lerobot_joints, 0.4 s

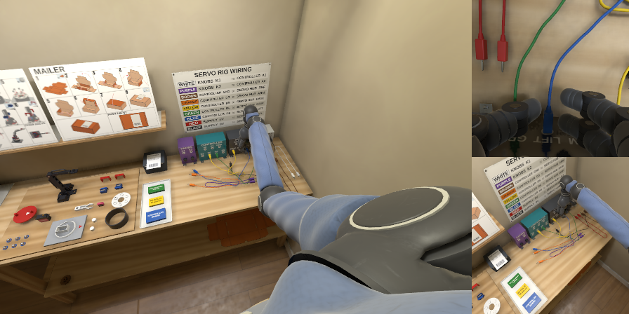R joints 33 15 24 64 -9 -98 -90, 861 -630 71, 1 0 -100, 33 94 0, 19, tips 0 -21 177, 15 20 178, -15 20 178. Torso joints 926. Base. Head -34 45. Camera 126 -53 943, 59 -39 -71, -55 -83 0
{"j1.pos": 32.7, "j2.pos": 14.9, "j3.pos": 24.1, "j4.pos": 63.5, "j5.pos": -8.8, "j6.pos": -98.3, "j7.pos": -90.1, "grip.pos": 12, "thumb_x.pos": 0.0, "thumb_y.pos": -21.4, "thumb_z.pos": 176.6, "index_x.pos": 15.2, "index_y.pos": 20.0, "index_z.pos": 178.2, "middle_x.pos": -15.2, "middle_y.pos": 19.7, "middle_z.pos": 178.0, "t1.pos": 925.6, "forward.pos": 0.0, "left.pos": 0.0, "turn_left.pos": 0.0, "pan.pos": -33.6, "tilt.pos": 44.9}

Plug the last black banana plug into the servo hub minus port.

{"j1.pos": 32.6, "j2.pos": 12.1, "j3.pos": 21.0, "j4.pos": 68.9, "j5.pos": -6.6, "j6.pos": -102.9, "j7.pos": -85.0, "grip.pos": 12, "thumb_x.pos": 0.0, "thumb_y.pos": -21.2, "thumb_z.pos": 176.6, "index_x.pos": 15.2, "index_y.pos": 19.9, "index_z.pos": 178.2, "middle_x.pos": -15.2, "middle_y.pos": 19.5, "middle_z.pos": 177.9, "t1.pos": 925.6, "forward.pos": 0.0, "left.pos": 0.0, "turn_left.pos": 0.0, "pan.pos": -33.4, "tilt.pos": 44.9}
